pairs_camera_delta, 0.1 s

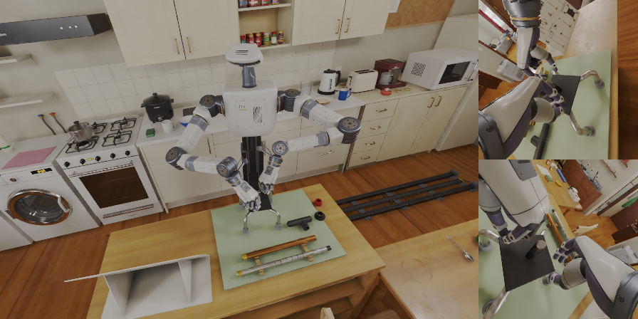R 54 213 999, 7 80 60, 79 32 -52, 30, tips 15 24 125, 24 69 125, 6 69 126, -10 40 66, -21 39 59. L 129 151 1072, 8 80 60, 60 -51 61, 0, tips 15 -41 124, 24 -50 125, 6 -49 125, -10 -41 60, -21 -41 55. Base. Camera 927, -8 -80 -59

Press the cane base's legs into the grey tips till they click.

R: position x=+1 y=-1 z=+0 rotation rx=-0.1 ry=-0.1 rz=+0.0 thumb thumb_x=+0 thumb_y=+0 thumb_z=+0 index index_x=+0 index_y=+0 index_z=+0 middle middle_x=+0 middle_y=+0 middle_z=+0 ring ring_x=+0 ring_y=+0 ring_z=+0 little little_x=+0 little_y=+0 little_z=+0 | L: position x=+0 y=-1 z=+1 rotation rx=-0.1 ry=-0.1 rz=+0.1 thumb thumb_x=+0 thumb_y=-4 thumb_z=-1 index index_x=-1 index_y=+2 index_z=-1 middle middle_x=+0 middle_y=+2 middle_z=-1 ring ring_x=+0 ring_y=+0 ring_z=+0 little little_x=+0 little_y=+0 little_z=+0 | base forward=+0 left=+0 turn_left=+0.0
